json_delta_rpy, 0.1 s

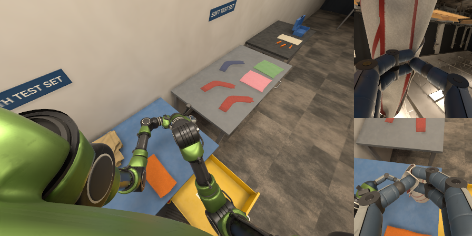R 480 99 1272, 70 -18 -69, -24 -97 1, 0, tips 0 -5 142, 12 7 145, -12 4 143. L 541 142 1075, 7 -99 -14, 100 7 1, 0, tips 0 4 140, 12 -8 143, -12 -8 143. Base. Head 20 55. Camera 101 26 1823, 54 20 -82, 34 -94 0

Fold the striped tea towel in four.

{"left": {"position": {"x": 0.5, "y": -0.1, "z": 0.0}, "rotation": {"roll": -0.5, "pitch": 0.0, "yaw": 0.0}, "thumb": {"thumb_x": 0.0, "thumb_y": 3.5, "thumb_z": 1.9}, "index": {"index_x": 0.0, "index_y": -2.6, "index_z": 1.4}, "middle": {"middle_x": 0.0, "middle_y": -2.5, "middle_z": 1.4}}}
